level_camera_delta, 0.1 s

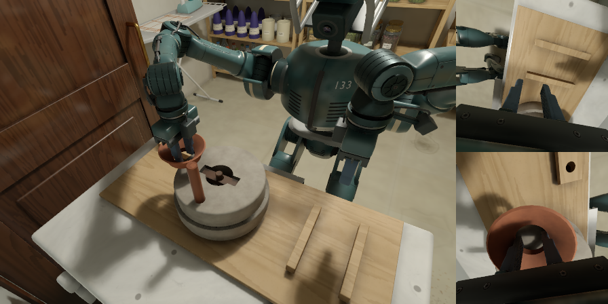R -147 438 481, 0 100 0, 52 1 85, 32. L 212 398 356, -1 100 0, -50 0 -86, 33. Base. Camera 588, -5 67 74, 100 8 0

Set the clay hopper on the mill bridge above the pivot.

R544502477500500500508 L500500500 B500500500
